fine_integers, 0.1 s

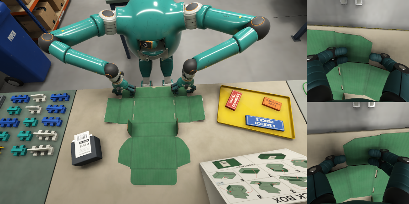R 402 -168 1, -1 8 -100, -1 100 8, 47, tips 0 -35 129, 12 30 131, -12 30 131. L 402 174 2, 0 -9 -100, 0 100 -9, 47, tips 0 34 129, 12 -30 131, -12 -30 131. Base. Camera 863 71 785, -45 -8 -89, -1 100 -9
40199,-16783,146,117,-31325,-1307,4736,0,-3463,12889,1152,2983,13079,-1152,2983,13079,40202,17421,202,15,-31373,1341,4673,0,3404,12934,1151,-2981,13061,-1151,-2977,13061,0,0,0

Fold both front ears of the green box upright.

40190,-16049,447,162,-31311,-1486,3522,0,-3126,12946,1152,3008,13087,-1151,3008,13087,40211,16692,602,-18,-31368,1472,3458,0,3158,12937,1152,-2996,13070,-1152,-2996,13070,-4,-8,0
